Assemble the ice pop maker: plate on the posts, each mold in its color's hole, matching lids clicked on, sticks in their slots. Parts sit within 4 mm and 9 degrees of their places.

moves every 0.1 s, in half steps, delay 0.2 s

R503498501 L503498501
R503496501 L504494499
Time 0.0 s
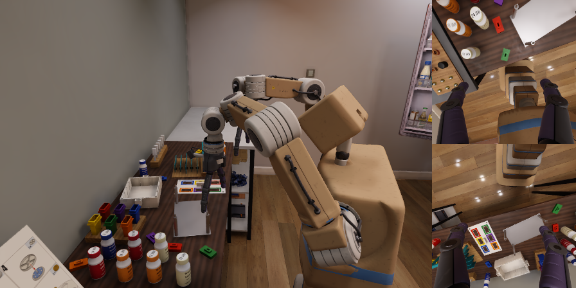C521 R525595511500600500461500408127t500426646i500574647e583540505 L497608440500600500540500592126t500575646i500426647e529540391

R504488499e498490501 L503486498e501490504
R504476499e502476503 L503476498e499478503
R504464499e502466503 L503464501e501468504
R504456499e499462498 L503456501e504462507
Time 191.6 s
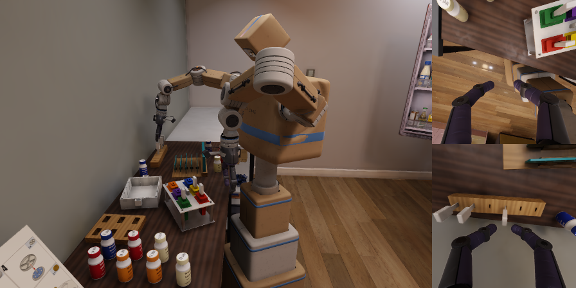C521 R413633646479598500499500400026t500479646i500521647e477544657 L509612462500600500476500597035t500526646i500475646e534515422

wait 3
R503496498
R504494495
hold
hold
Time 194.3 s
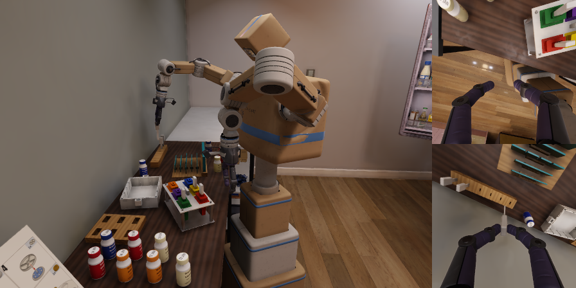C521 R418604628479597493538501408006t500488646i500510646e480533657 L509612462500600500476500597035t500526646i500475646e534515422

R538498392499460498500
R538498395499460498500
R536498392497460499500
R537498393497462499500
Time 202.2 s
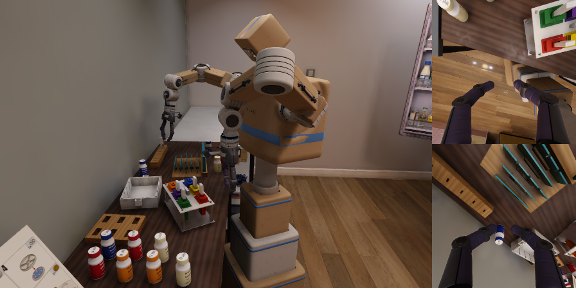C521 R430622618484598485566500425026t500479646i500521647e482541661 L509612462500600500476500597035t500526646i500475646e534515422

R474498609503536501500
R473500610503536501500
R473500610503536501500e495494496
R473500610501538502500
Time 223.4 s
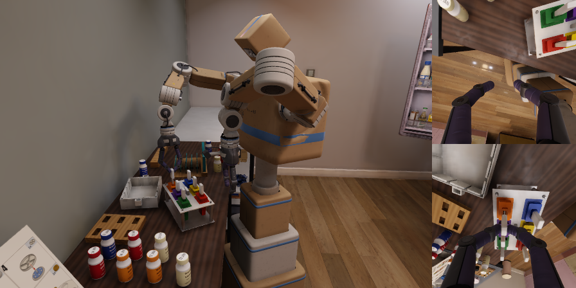C521 R452625519508598480590502544006t500489645i500511646e460534583 L509612462500600500476500597035t500526646i500475646e534515422

R501506502
hold
hold
Rt500509496i500487494
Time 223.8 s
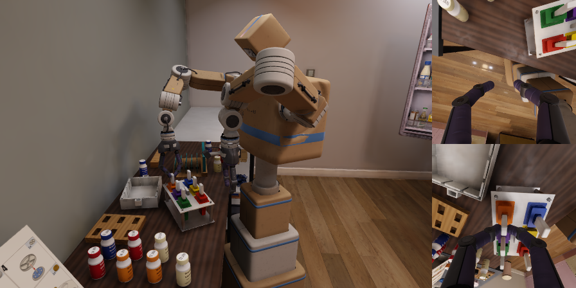C521 R452629519508598479590502543006t500489645i500511646e460537582 L509612462500600500476500597035t500526646i500475646e534515422

R502496503t500503499i500495499
Rt500499500i500501500
R504492502t500497500i500503500
R504472502t500495500i500505500
R504448502499500498500t500482500i500518500
R511430505
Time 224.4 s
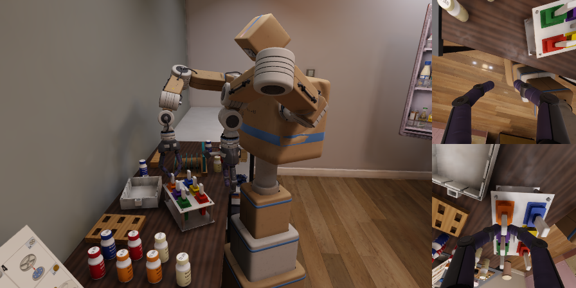C521 R453628519508598479590502544011t500486646i500513646e460537582 L509612462500600500476500597035t500526646i500475646e534515422

R522424507t500489500i500512500
R538434510e511454512
R552450513
R558464514
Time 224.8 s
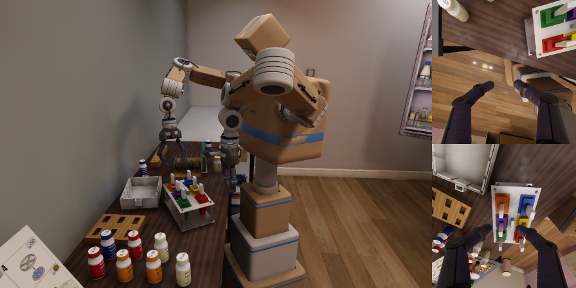C521 R455614519508597479590502543044t500469646i500530647e461529585 L509612462500600500476500597035t500526646i500475646e534515422

R557474512
R546480510
R533488509
R516494506
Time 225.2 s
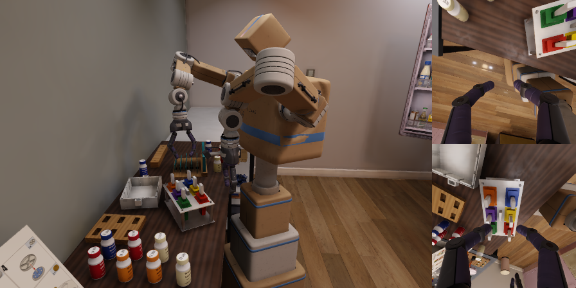C521 R467607522508597479590502543045t500469646i500530647e462523589 L509612462500600500476500597035t500526646i500475646e534515422

R505496504
hold
hold
hold
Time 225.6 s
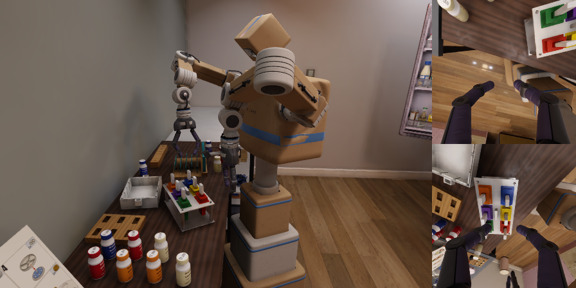C521 R470606522508597479590502543045t500469646i500530647e462522590 L509612462500600500476500597035t500526646i500475646e534515422

hold
hold
hold
hold
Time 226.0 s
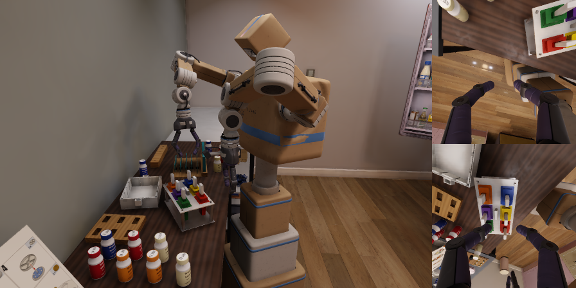C521 R470606522508597479590502543045t500469646i500530647e462522590 L509612462500600500476500597035t500526646i500475646e534515422

hold
hold
hold
hold
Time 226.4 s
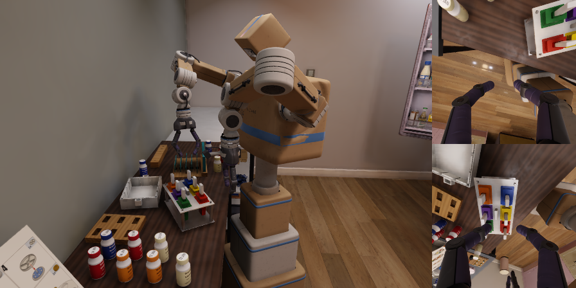C521 R469606522508597479590502543045t500469646i500530647e462522590 L509612462500600500476500597035t500526646i500475646e534515422

done
